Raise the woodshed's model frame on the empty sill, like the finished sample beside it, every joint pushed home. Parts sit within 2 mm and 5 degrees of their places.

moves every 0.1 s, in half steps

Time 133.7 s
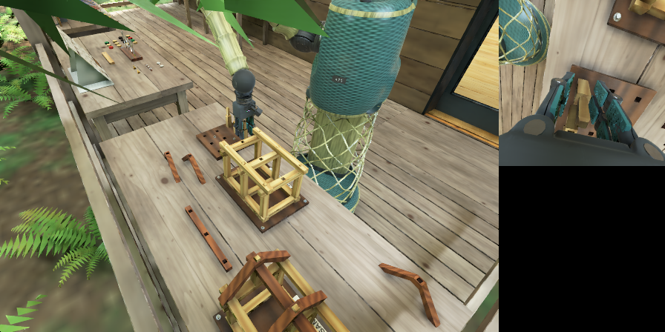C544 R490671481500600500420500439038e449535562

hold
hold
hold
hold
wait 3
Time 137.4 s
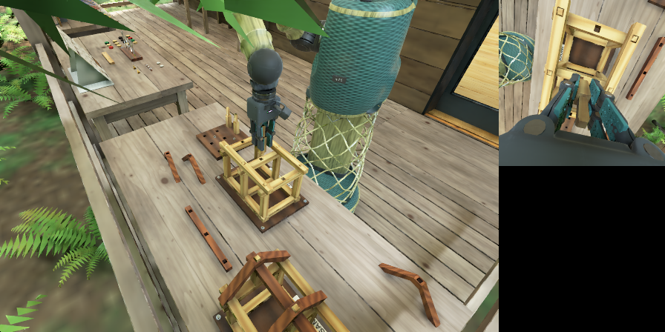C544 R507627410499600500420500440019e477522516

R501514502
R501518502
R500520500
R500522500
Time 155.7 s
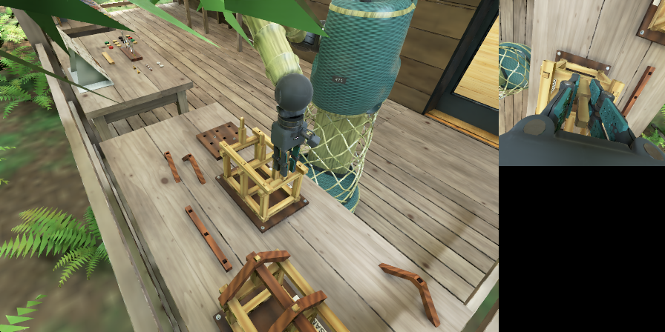C544 R523633388499600500420500440019e490531494

R500524500
R500522500
R500518500
hold
hold
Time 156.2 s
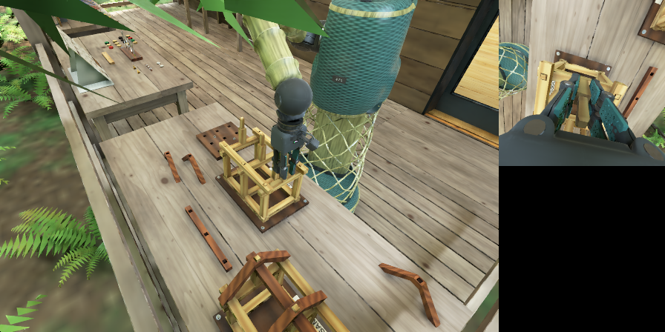C544 R523636388499600500420499440019e490531493

R500508500500498500519
R500502500
R500500500
hold
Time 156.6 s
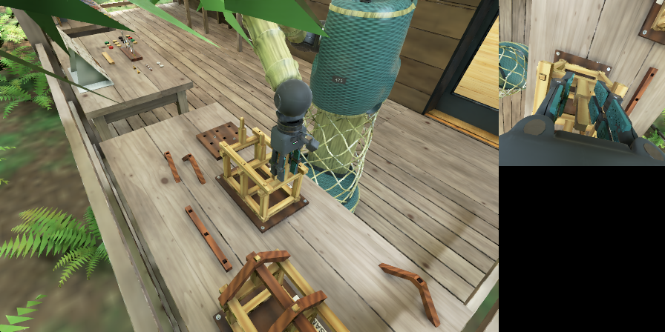C544 R523636388499600500420500440038e490531494

R501496502
hold
hold
hold
R500482500e496498505
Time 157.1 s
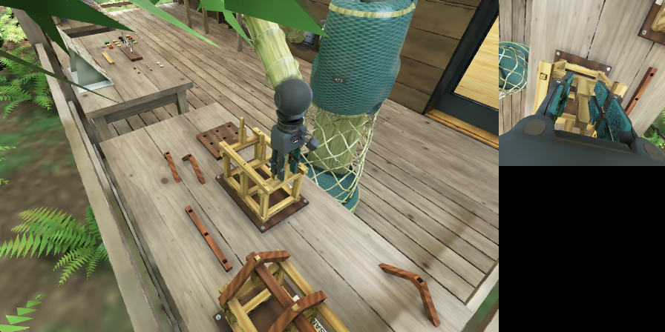C544 R523636388499600500420499440038e490531494

R500460500e497490511
R500430500e503476517
R503406501e508466524
R499398498e509466522
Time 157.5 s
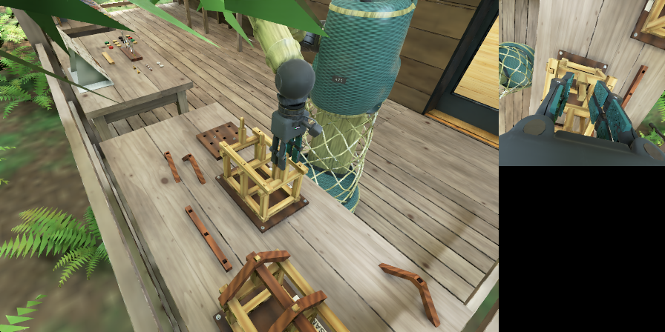C544 R523622388499600500420499440038e490526498

R491408496e509474518
R473436486e503490508
R453466477e493508497
R429502466e485530483
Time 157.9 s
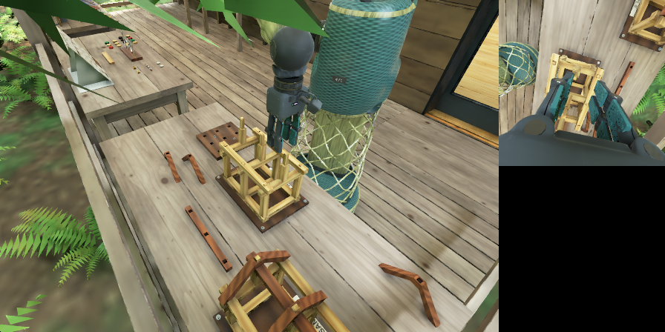C544 R519608386499600500420499440038e491524500

R415532458e480544475
R413552458e479554470
R414560459e479558470
R417564462
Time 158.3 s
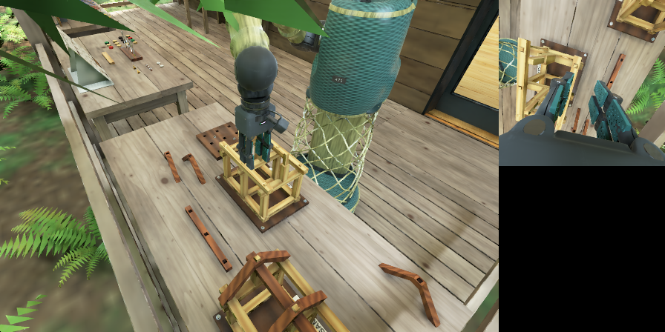C544 R502615378500600501420500440038e486535494

R417564462
R416566460
R416568460
R420572462
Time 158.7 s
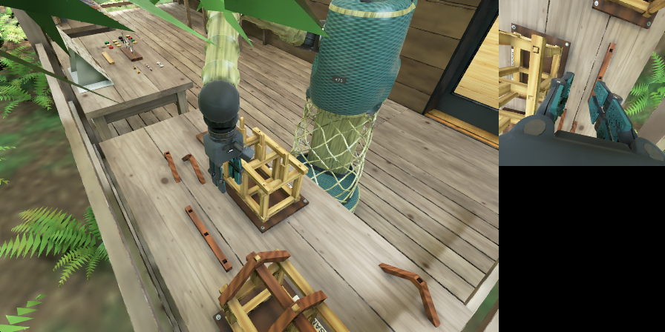C544 R481630368500600501420500440038e484549486

R426576464e492582465
R436584469
R445596475
R463604483
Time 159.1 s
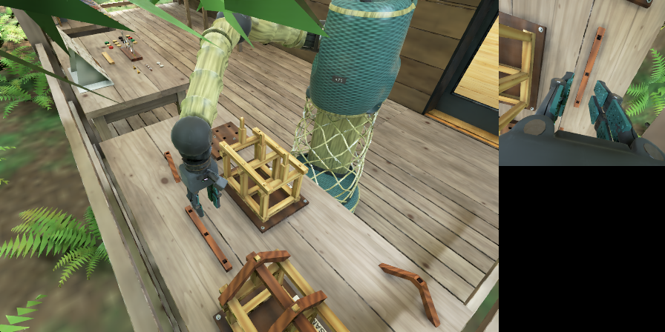C544 R467648362500600501420500440038e484567478

R483608492
R498602497498500501500
R502590499e495550492
R500564500
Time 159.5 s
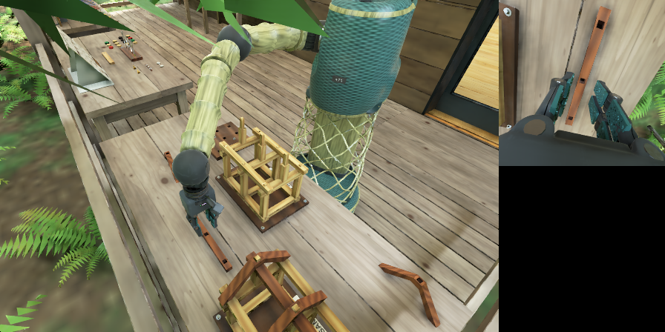C544 R465667361500600500420500440038e484579475

R500538500
R503514501
R503504501
hold
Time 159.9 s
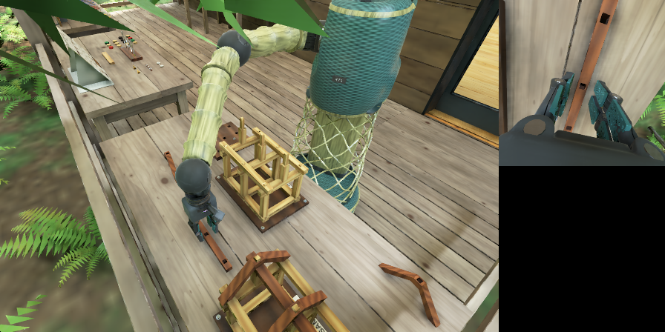C544 R465675361500600500420500440038e483582474

hold
R500498500
hold
hold
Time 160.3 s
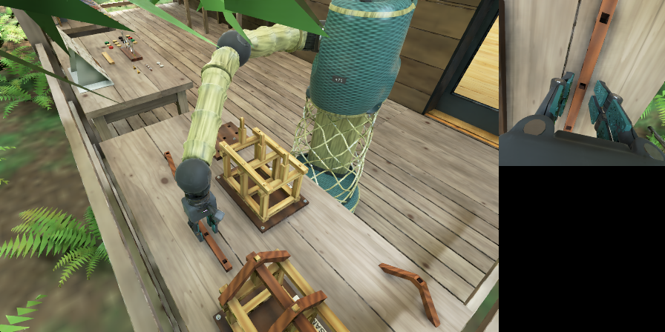C544 R465675361500600500420500440038e483582474

R500498500
hold
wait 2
R500516500
R500530500
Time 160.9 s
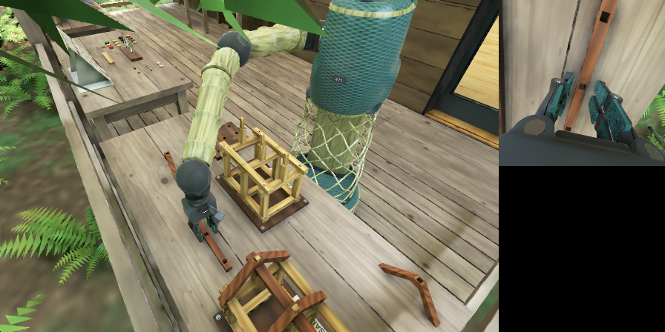C544 R465675361499600500420499440038e483583474

R502536499
R500528500
R501516502
hold
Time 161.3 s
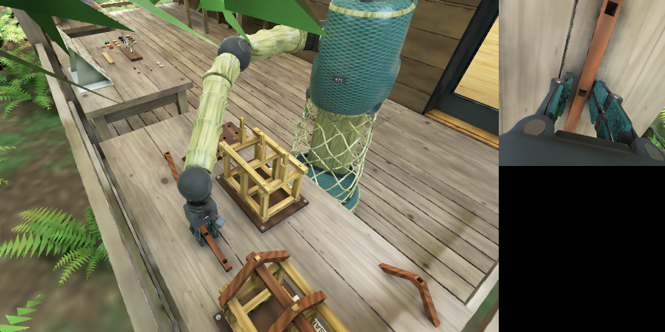C544 R465682361500600500420500440038e484586473

hold
R500498500500500500472
hold
hold
hold
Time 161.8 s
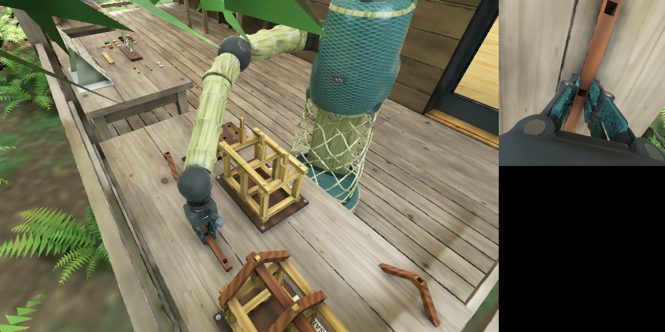C544 R465682361500600500420500440019e484586473

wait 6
R500500500
hold
hold
R502484499
R503464501
R506432506
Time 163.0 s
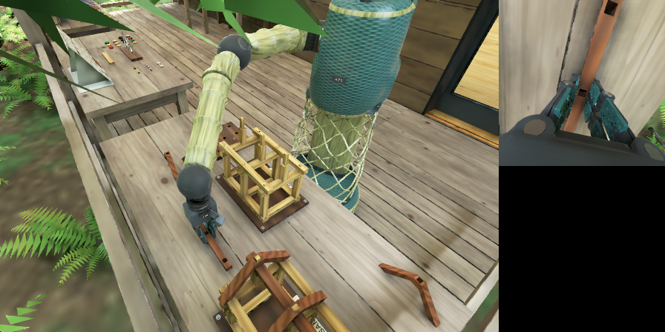C544 R465678360499600500420500440020e484584474

R511408514e486438523
R519398523e482424532
R529400531e484416538
R536404539e484412546
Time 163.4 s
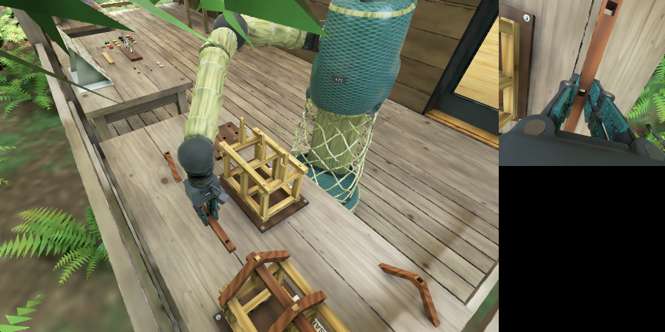C544 R468661364499600500420499440020e480567481

R543410546e485414552
R546416556e486416553
R551422560e488420557
R555428562e491424557
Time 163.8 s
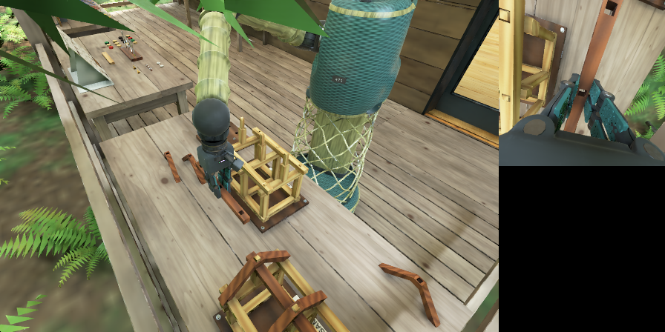C544 R478640376499600499420499440020e477549492

R557432566e494428558
R557434566e495432557
R558434567e498436558
R558436567e501438558
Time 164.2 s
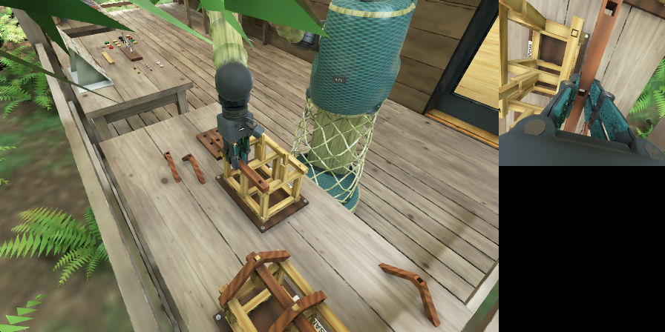C544 R490626391499600499420499440020e476533505

R558436567e504442556
R557438566e505446553
R554446561502502499500e505454549
R545468550e504468537
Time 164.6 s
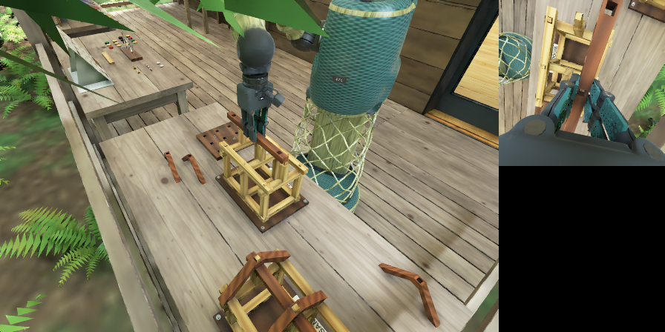C544 R501614403499600499420499440020e477521518

R533492538e501482525
R520512521e498496508
R508522509
R503516501
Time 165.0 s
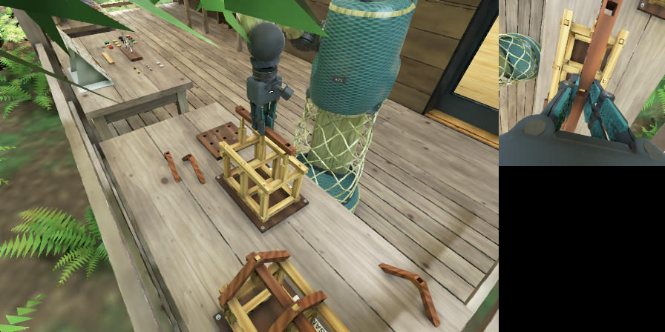C544 R507614410500600500420500441020e477519521

hold
hold
R501500502
hold
